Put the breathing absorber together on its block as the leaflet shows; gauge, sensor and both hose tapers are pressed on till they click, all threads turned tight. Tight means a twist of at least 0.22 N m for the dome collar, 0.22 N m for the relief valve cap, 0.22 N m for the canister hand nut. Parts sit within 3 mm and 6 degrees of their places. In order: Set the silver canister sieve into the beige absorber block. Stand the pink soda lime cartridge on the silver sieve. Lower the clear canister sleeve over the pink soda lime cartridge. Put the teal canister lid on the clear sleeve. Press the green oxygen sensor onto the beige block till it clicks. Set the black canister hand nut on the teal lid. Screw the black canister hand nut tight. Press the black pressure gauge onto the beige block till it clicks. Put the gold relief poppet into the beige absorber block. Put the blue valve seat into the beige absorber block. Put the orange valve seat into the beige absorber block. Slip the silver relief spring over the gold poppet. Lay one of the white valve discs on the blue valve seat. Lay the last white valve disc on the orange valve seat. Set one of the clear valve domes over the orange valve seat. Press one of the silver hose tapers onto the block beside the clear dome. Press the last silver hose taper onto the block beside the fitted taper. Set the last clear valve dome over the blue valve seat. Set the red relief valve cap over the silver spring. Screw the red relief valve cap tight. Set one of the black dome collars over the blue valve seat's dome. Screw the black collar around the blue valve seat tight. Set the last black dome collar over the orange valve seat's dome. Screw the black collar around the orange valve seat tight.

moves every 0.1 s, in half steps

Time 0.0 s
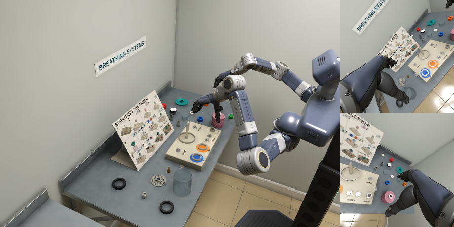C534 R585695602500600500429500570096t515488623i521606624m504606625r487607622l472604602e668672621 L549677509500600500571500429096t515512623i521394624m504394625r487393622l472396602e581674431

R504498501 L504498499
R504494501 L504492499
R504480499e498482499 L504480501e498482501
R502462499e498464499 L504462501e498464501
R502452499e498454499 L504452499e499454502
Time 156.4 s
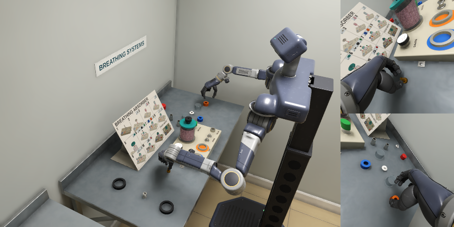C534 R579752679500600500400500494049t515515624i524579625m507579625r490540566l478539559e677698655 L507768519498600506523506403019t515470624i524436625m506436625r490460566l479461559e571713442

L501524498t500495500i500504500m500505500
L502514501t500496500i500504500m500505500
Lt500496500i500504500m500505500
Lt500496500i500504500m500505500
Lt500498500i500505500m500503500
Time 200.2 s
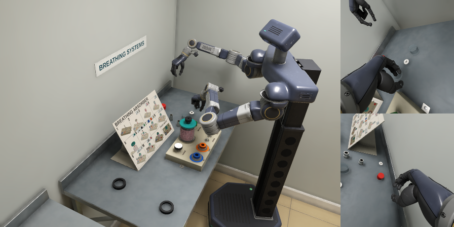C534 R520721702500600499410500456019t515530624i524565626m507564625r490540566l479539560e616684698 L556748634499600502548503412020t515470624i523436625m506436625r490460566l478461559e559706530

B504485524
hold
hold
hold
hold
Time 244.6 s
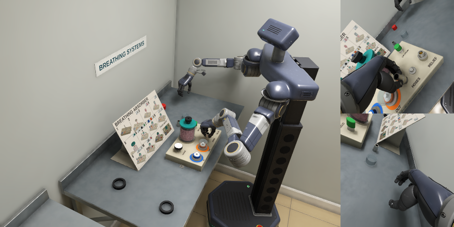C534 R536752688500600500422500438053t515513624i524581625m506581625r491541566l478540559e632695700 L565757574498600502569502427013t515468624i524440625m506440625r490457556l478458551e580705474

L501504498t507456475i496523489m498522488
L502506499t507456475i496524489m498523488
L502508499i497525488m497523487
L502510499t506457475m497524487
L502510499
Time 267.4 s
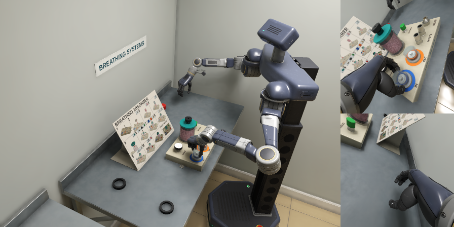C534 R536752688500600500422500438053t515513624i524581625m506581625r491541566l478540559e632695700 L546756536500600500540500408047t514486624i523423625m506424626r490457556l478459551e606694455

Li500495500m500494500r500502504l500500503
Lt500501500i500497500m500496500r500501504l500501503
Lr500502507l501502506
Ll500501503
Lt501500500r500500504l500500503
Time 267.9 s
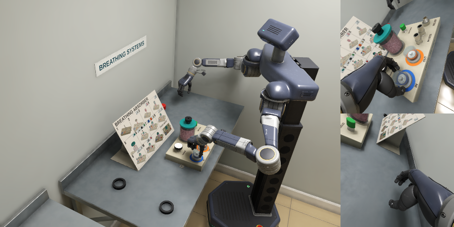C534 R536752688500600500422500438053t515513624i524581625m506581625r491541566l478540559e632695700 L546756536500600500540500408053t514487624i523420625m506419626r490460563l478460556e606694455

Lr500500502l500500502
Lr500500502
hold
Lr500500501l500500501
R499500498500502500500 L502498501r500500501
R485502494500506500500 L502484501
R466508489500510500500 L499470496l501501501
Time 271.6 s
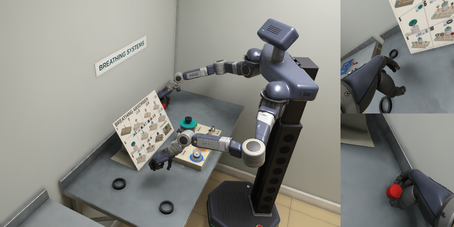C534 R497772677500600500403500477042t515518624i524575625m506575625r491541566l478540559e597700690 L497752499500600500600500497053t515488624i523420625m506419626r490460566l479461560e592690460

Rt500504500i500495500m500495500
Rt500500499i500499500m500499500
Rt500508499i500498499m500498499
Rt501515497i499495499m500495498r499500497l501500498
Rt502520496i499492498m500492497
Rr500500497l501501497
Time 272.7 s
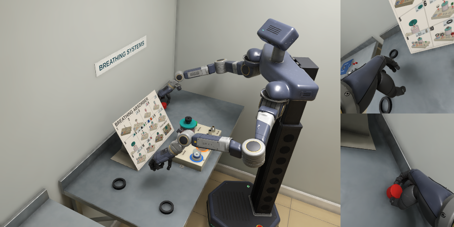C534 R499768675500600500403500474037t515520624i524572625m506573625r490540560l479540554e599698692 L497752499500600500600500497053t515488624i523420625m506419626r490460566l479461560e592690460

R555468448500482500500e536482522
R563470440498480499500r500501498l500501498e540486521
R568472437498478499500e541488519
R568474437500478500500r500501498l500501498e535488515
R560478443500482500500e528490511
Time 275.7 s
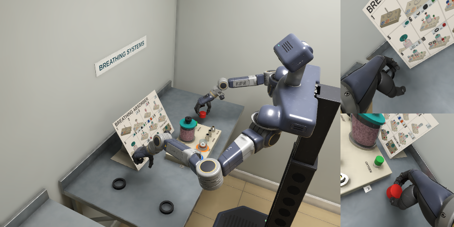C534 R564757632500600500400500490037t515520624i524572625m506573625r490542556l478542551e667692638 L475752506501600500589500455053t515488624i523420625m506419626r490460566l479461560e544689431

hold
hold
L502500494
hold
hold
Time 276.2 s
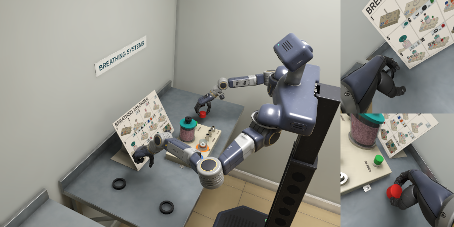C534 R564757633500600500401500490037t515520624i524572625m506573625r490542556l478542551e666692639 L475752507500600500589500455053t515488624i523420625m506419626r490460566l479461560e544690431

hold
hold
R507488489500496500500
R511474472500492500500
R520468447500486500500
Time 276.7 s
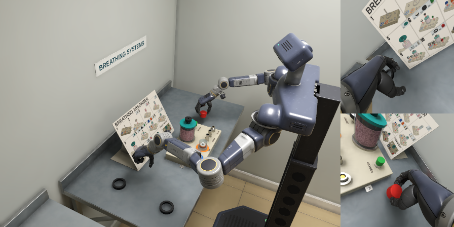C534 R564755632500600500401500488037t515520624i524572625m506573625r490542556l478542551e667691639 L475752507500600500589500455053t515488624i523420625m506419626r490460566l479461560e544690431

R527470426500482500500
R533474413500480500500e516484500
R536478408500478500500e515486500
R537482406500478500500e513492499
R534490410500480500500e504494501
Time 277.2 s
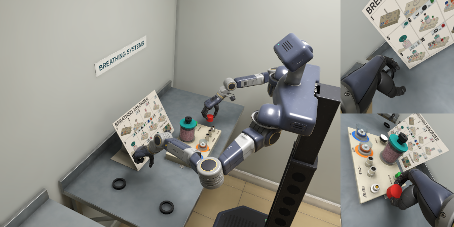C534 R572748610500600500404500470037t515520624i524572625m506573625r490542556l478542551e672688638 L475752507500600500589500455053t515488624i523420625m506419626r490460566l479461560e544689431

R526506432500484500500e498504499
R517522459498488499500
R509530482
R503532495
R502520499
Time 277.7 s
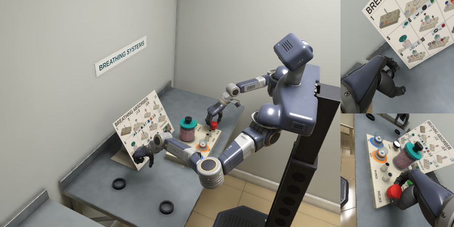C534 R577754598500600500408500460037t515520624i524572625m506573625r490542556l478542551e672691637 L475752507500600500589500455053t515488624i523420625m506419626r490460566l479461560e544689431

hold
hold
hold
R502500501503500503500
R502502501505500503500
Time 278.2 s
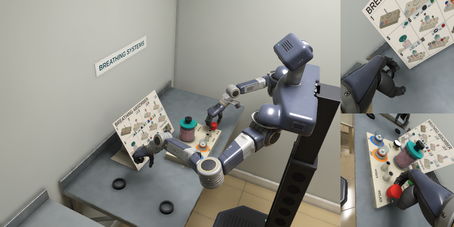C534 R577755598499600501408500460037t515520624i524572625m506573625r490542556l478542551e673692637 L475752507500600500589500455053t515488624i523420625m506419626r490460566l479461560e544689431

R502504499
R502506499
R502508501
R502508501
hold
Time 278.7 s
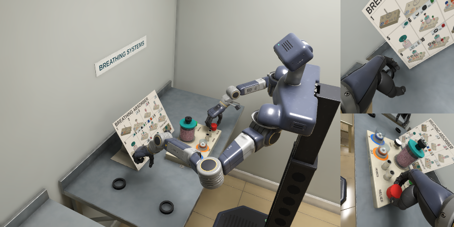C534 R577757598499600502408500460037t515520624i524572625m506573625r490542556l478542551e673693636 L475752507500600500589500455053t515488624i523420625m506419626r490460566l479461560e544689431

R501502498
R501502498t500518496r499501500
Rm500490496
hold
hold
R502500501498526499500
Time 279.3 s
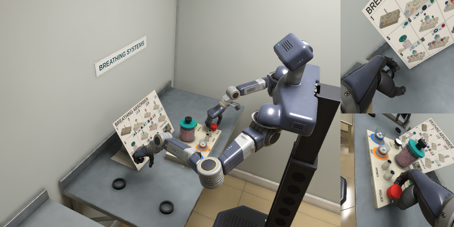C534 R577757598499600502407500463037t515520624i524572625m506572625r489543556l478542551e673693636 L475752507500600500589500455053t515488624i523420625m506419626r490460566l479461560e544689431

R502500501497556497500
R502500499497576497500
R502500501498588499500
R501498502500596500500t504518496m500490497
R501498502502596501500
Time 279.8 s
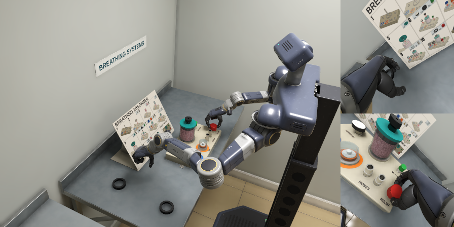C534 R577757598500600499407501538037t514520624i524571625m507573625r489543556l478542551e673717624 L475752507500600500589500455053t515488624i523420625m506419626r490460566l479461560e544689431

R502498501502596501500
R499498502502596501500
R499498502500594500500e404572424
R502498501501590498500t502515497i499494499m500493498
R504500499501564498500t501505500i500498500m500498500
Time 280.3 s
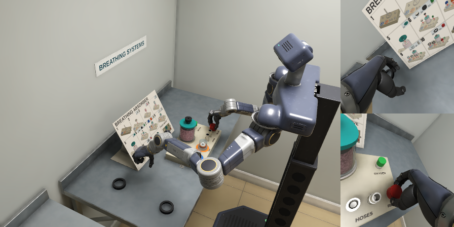C534 R577757598500600499462500592037t514519624i524571625m507572625r489543556l478542551e652739603 L475752507500600500589500455053t515488624i523420625m506419626r490460566l479461560e544690431

R502498499502534501500t500499500i500501500m500501500e465514468
R501496498502520501500t500498500i500502500m500502500e481520452
R500496500500518500500t500497500i500503500m500503500e486528426
R502500501500518500500t501496500i500504500m500504500e490526421
R500500500500518500500t501497500i500504500e488518429
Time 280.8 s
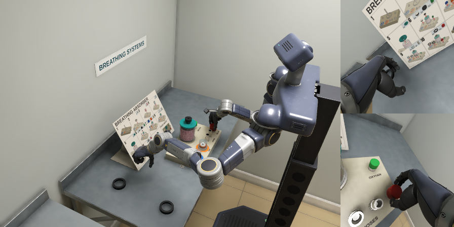C534 R577757598500600500487500599046t514515624i524576625m507577625r489543556l478542551e647745587 L475752507500600500589500455053t515488624i523420625m506419626r490460566l479461560e544690431

R502502501500516500500i500503500r500500503l500499501e487512439
R506502502500510500500i500502500r500499504l500498503
R506502502r500498507l500498505e497502487
Rl501499503e497500495
Ri500501500r500500503l502498503
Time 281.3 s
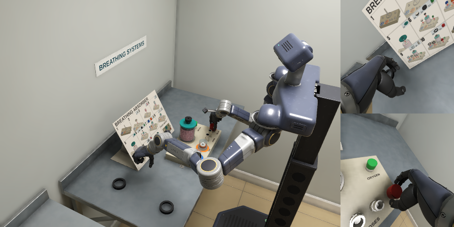C534 R577757598500600500494500600049t514515624i524578625m507578625r490541563l478540555e645746579 L475752507500600500589500455053t515488624i523420625m506419626r490460566l479461560e544690431

Rr500500502l501498503
Rm499501500r500500502
Rl500500502
Rr500500501
R503500503r500499501
Rl500501501
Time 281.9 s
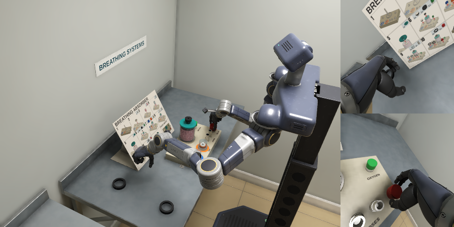C534 R577757598500600500494500600049t514514624i524579625m506579625r490540566l479538559e646747578 L475752507500600500589500455053t515488624i523420625m506419626r490460566l479461560e544690431

R503500503500502500500
hold
hold
R502498499500470500500
R502498499500438500500
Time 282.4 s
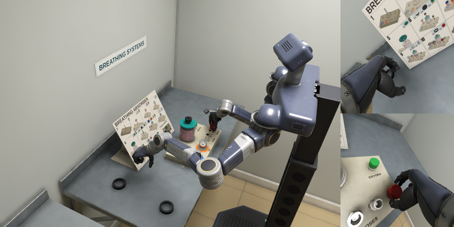C534 R577757598500600499486501599049t514514624i524579625m506579625r490540566l478539559e648747577 L475752507500600500589500455053t515488624i523420625m506419626r490460566l479461560e544690431

R502498499500416500500
R502498499501404502500
R502498501501400502500
R501498502501402502500
R501500502501400502500
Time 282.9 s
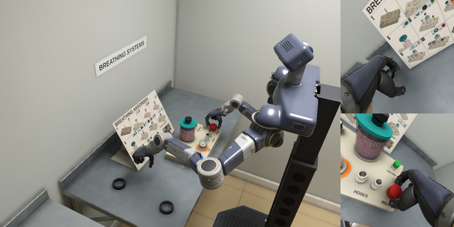C534 R577757598501600500411501545049t514514624i524579625m506579625r490540566l478539559e659746558 L475752507500600500589500455053t515488624i523420625m506419626r490460566l479461560e544690431

R503500503501398502500
R503500503500398500500
R502498501500396500500
R502498501499396502500
R504500501500396500500
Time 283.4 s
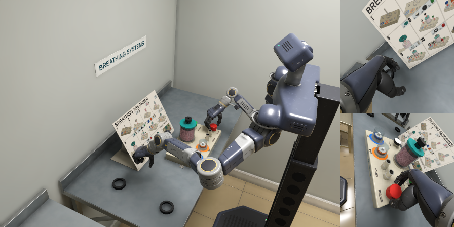C534 R577757598500600500408500462049t514514624i524579625m506579625r490540566l478539559e650747573 L475752507500600500589500455053t515488624i523420625m506419626r490460566l479461560e544690431

R502500499500396500500
R502500499500398500500e460476597
R502498499500406500500e469468595
R502498501500414500500e482458603
R502500501498414499500e487442614
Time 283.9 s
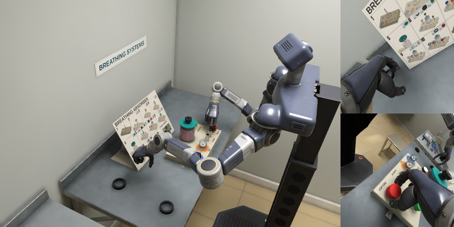C534 R577757598500600501474501403049t514514624i524579625m506578625r490540566l478539559e642740599 L475752507500600500589500455053t515488624i523420625m506419626r490460566l479461560e544689431

R506502500498406499500e480424619
R504500499500402500500e463410610
R502500499500400500500e447402594
R502500499500404500500t501505500i500495500m500495500e438404571
R502500499498416499500e441416545
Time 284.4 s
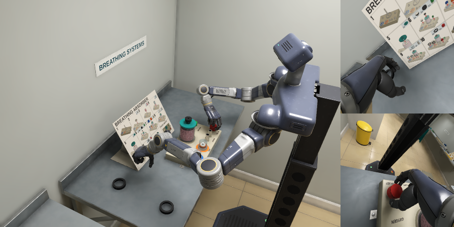C534 R577757598500600501566500425045t515517624i524576625m506577625r490540566l478539559e632717626 L475752507500600500589500455053t515488624i523420625m506419626r490460566l479461560e544690431

R502500499498438499500t500505500i500495500m500495500e455440523
R502498499500470500500t500504500i500495500m500495500
R502498499500506500500t500499500i500495500m501500500e500488508
R502500501500542500500t500502500i499499500m500499500e526480521
R502500501499570502500t500510498i499497499m500496498r500500498l501500499e548470531
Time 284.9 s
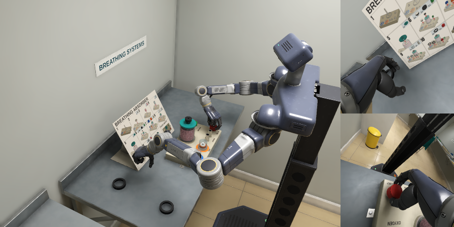C534 R577757598501600500566500425040t515519624i524573626m506574625r490540566l478539559e628707631 L475752507500600500589500455053t515488624i523420625m506419626r490460566l479461560e544690431

R502500501499590502500t502517497i499494499m500493498r500500497l501500497e572486527
R502498501500600500500m500492498
R502498499500602500500t502516497i499492498m500492498r500500497l501500497e597534494
R502498499499602502500t502516497i498491498m500491498r500500497
R502498499499602502500l500500498e600538474
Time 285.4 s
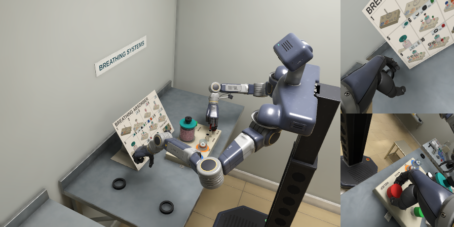C534 R577758598500600500479500402037t515521624i524572625m506573625r490540561l479539555e652711632 L475752507500600500589500455053t515488624i523420625m506419626r490460566l479461560e544689431

R502498501500602500500r500500497l500500498
R500498500500602500500
R500500500500604500500r500501497l500501498
R502500501500604500500
R502500501500602500500
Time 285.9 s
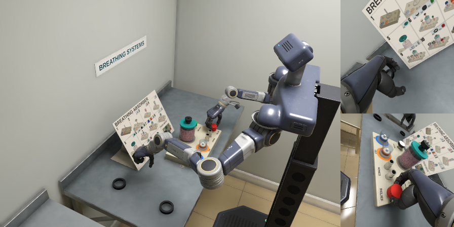C534 R577758598500600500408500461037t516521624i524572625m506573625r490540558l478540553e674722619 L475752507500600500589500455053t515488624i523420625m506419626r490460566l479461560e544690431

R502500501500602500500t500516496i499491498r500501498l500501498
R502500501500602500500
R499498502500604500500
R499498502501604498500r500502499l500501500
R501498504502604499500
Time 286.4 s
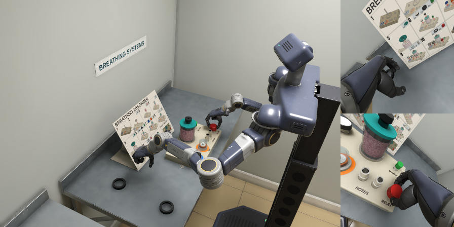C534 R577758598500600499416501554037t514520624i524571625m506573625r490542556l478542551e672738596 L475752507500600500589500455053t515488624i523420625m506419626r490460566l479461560e544690431

R501498502502590501500e427548398
R503496503502564501500t503518496i499493498
R503496503502544499500
R501496502502536499500e458514423
R501496502500534500500
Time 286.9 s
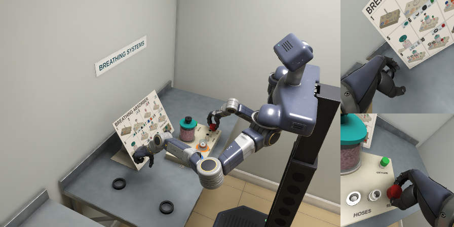C534 R577758598500600500451500587037t514519624i524570625m506572625r490543556l478542551e658747574 L475752507500600500589500455053t515488624i523420625m506419626r490460566l479461560e544690431

R503498503500534500500
R506500502502542499500t502510499i499498500m500497499
R504500501502556499500t500501500i500501500m500501500
R504498501501552498500t500499500i500501500m500502500
R504498501501526498500t500497500i500503500m500503500
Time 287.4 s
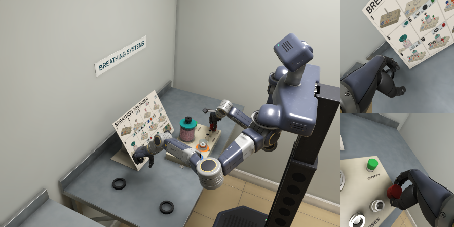C534 R577757598500600500494500600041t514518624i524572625m506574626r490543556l478542551e643743543 L475752507500600500589500455053t515488624i523420625m506419626r490460566l479461560e544690431

R504500501500506500500t500496500i500503500m500503500
Rt501496500i500505500m500504500r500499502l500499501
R504500501t501498500r500497503l501498505
Rt501500500i500503501m500502500r500498506l500499503
R502500501500484500500r500499504l501498505e517510523
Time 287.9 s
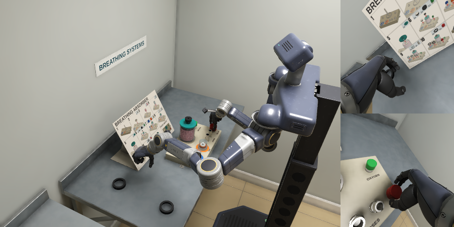C534 R577758598500600500493500600049t515514624i524578625m506578626r490540560l478540555e642742542 L475752507500600500589500455053t515488624i523420625m506419626r490460566l479461560e544690431

R504502501500456500500l501499504
R504500501500444500500r500500502
R506498502500452500500r500500502
R502498501499464502500r500500502l500500502e532508552
R500498500499468502500r500500502
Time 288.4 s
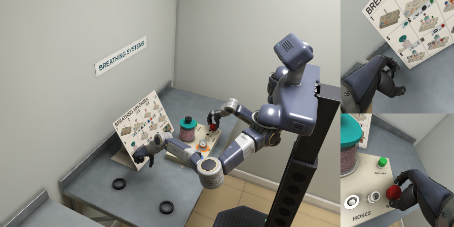C534 R577757598500600500453500588049t515514624i524578626m506579626r490540564l479539559e655747560 L476752507500600500589500455053t515488624i523420625m506419626r490460566l479461560e544690431

R503500497498468499500r500500502
R504498499500468500500r500500502
R504500501502460501500
R503500503502436501500
R503500503500414500500
